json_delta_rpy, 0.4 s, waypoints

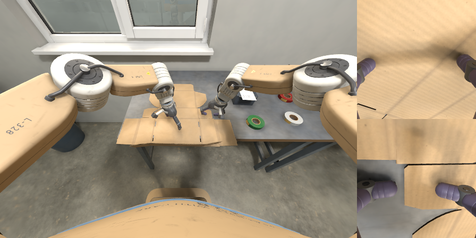R 548 -184 2, 21 13 -97, 0 99 13, 40, tips 0 -29 129, 0 28 131. L 492 29 18, 9 -13 -99, 80 60 0, 96, tips 0 56 146, 0 -57 147. Base. Head 0 52. Camera 100 -1 538, 61 0 -79, 0 -100 0

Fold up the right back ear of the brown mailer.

{"right": {"position": {"x": -0.4, "y": 15.5, "z": 1.5}, "rotation": {"roll": 2.5, "pitch": 0.0, "yaw": 0.7}, "thumb": {"thumb_x": 0.0, "thumb_y": 0.0, "thumb_z": 0.6}, "index": {"index_x": 0.0, "index_y": -0.1, "index_z": -0.8}}, "left": {"position": {"x": -1.2, "y": 0.0, "z": -13.0}, "rotation": {"roll": 1.1, "pitch": -1.1, "yaw": 0.1}, "grip": 0.64, "thumb": {"thumb_x": 0.0, "thumb_y": -1.1, "thumb_z": 0.1}, "index": {"index_x": 0.0, "index_y": 11.5, "index_z": 2.5}}, "base": {"forward": -0.1, "left": -0.1, "turn_left": 0.0}, "head": {"pan": 0.0, "tilt": -0.2}}
